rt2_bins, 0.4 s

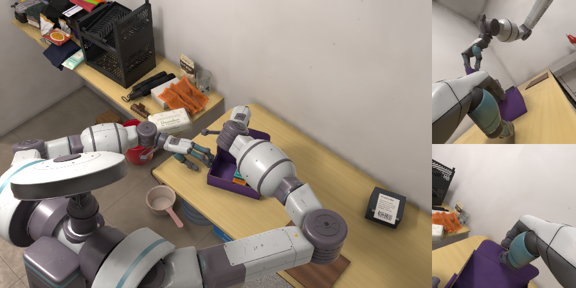R 746 -32 1148, 34 9 -93, 90 25 36, 0, tips 22 50 153, 30 66 155, 6 67 154. L 641 67 953, 20 -70 -68, -18 66 -73, 62, tips 22 -18 153, 30 -98 155, 6 -102 155. Base. Camera -294 -599 2486, 53 34 -77, 57 -82 3

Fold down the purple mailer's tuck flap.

0 123 127 120 143 73 126 255 128 128 128 128 128 128 128 128 128 128 128 128 128 128 128 156 128 128 128 128 128 128 128 130 127 128 128 128
